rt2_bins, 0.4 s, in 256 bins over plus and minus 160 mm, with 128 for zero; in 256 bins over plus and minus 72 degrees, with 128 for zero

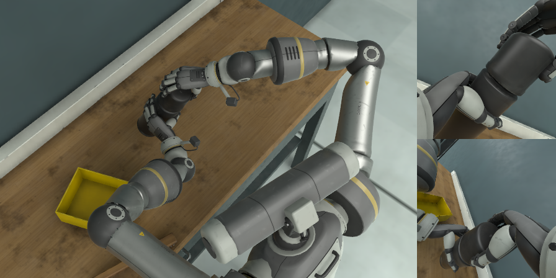R 657 -138 293, 41 17 -89, 60 68 41, 65, tips 12 -1 105, 18 76 105, 3 78 105, -11 74 102, -23 73 92. L 707 -137 204, 52 -84 -13, -79 -42 -44, 67, tips 11 0 105, 18 -82 106, 3 -76 106, -11 -78 103, -24 -81 89. Camera 120 377 1288, 33 -40 -85, -75 -66 2

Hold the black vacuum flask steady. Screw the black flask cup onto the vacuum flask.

0 130 130 129 147 140 83 95 128 128 128 128 128 128 128 128 128 128 128 128 128 128 128 129 129 129 124 127 138 90 128 128 128 128 128 128 128 128 128 128 128 128 128 128 128
